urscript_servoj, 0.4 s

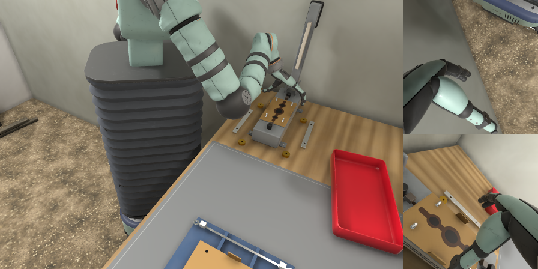R joints 30 27 -44 110 52 -136 138, 436 -163 868, 0 0 -100, 78 -63 0, 81, tips 13 -30 90, 18 109 91, 3 109 92. L joints -29 10 0 51 0 -31 0, -102 383 500, -68 30 -67, -70 0 71, 81, tips 13 10 103, 18 -89 104, 3 -89 105. Torso joints 310. Base. Camera -2 -906 1366, 15 75 -64, 98 -17 3
servoj([0.5214, 0.4747, -0.7675, 1.9129, 0.9055, -2.3730, 2.4090]) # right
rq_move(0) # right
set_thumb([0.013, -0.030, 0.090]) # right
set_index([0.018, 0.109, 0.091]) # right
set_middle([0.003, 0.109, 0.092]) # right
servoj([-0.4987, 0.1728, 0.0029, 0.8919, 0.0001, -0.5336, -0.0018]) # left
rq_move(0) # left
set_thumb([0.013, 0.010, 0.103]) # left
set_index([0.018, -0.089, 0.104]) # left
set_middle([0.003, -0.089, 0.105]) # left
set_torso([0.310])
set_base([0.000, 0.000, 0.0000])

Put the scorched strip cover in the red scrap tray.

servoj([0.5211, 0.4856, -0.7975, 1.8856, 0.8679, -2.3097, 2.3968]) # right
set_thumb([0.013, -0.025, 0.094]) # right
set_index([0.018, 0.100, 0.098]) # right
set_middle([0.003, 0.100, 0.098]) # right
set_base([0.000, 0.000, 0.0001])
